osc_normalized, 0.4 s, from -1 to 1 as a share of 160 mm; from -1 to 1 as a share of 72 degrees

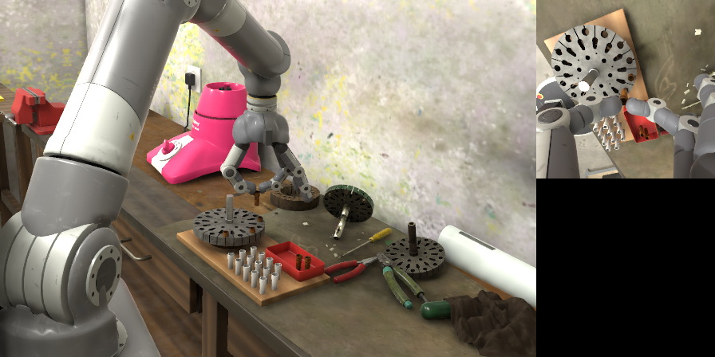R 506 421 127, 0 0 -100, 98 -19 0, 4, tips 0 -17 159, 30 98 175, 0 11 160, -30 98 175. Camera -4 -672 611, 41 84 -35, 91 -42 5

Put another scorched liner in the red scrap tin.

[0.145, -0.594, -0.107, 0.002, 0.001, -0.214, 1.00, 0.000, 0.000, 0.000, 0.000, 0.000, 0.000, 0.000, 0.000, 0.000, 0.000, 0.000, 0.000]
